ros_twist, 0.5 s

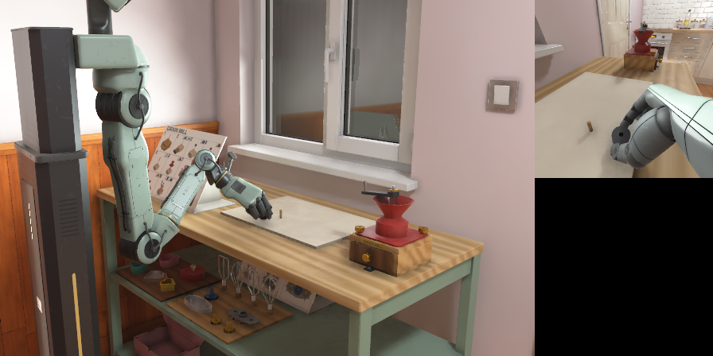R 537 5 41, 57 9 -82, 16 -99 0, 17, tips 20 29 149, 21 78 150, 9 53 79, -13 49 71. Base. Camera -444 -1419 573, 56 80 -23, 82 -57 0

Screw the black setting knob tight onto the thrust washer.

twist: {linear: {x: 0.059, y: -0.127, z: 0.137}, angular: {x: 0.07, y: 0.05, z: 0.08}}
gripper: {position: 0.002}
thumb: {thumb_x: 0.000, thumb_y: 0.000, thumb_z: 0.000}
index: {index_x: 0.000, index_y: 0.000, index_z: 0.000}
middle: {middle_x: 0.000, middle_y: 0.001, middle_z: -0.005}
ring: {ring_x: 0.000, ring_y: 0.004, ring_z: -0.006}
cmd_vel: {linear: {x: 0.000, y: 0.000}, angular: {z: 0.000}}
